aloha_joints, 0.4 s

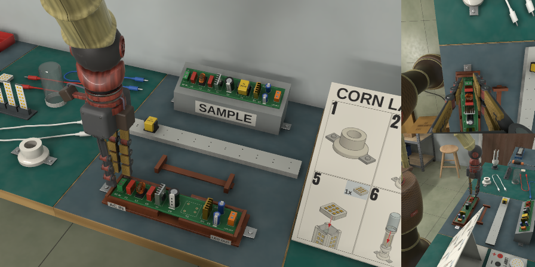R joints -32 15 34 95 0 35 110, 483 286 921, 0 0 -100, 98 21 0, 27. Torso joints 251. Camera 54 -182 1520, 66 41 -63, 55 -84 2
[-0.563, 0.261, 0.600, 1.657, -0.002, 0.617, 1.922, 0.21, 0.251]

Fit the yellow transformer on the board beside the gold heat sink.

[-0.544, 0.344, 0.533, 1.528, -0.002, 0.732, 1.903, 0.29, 0.251]
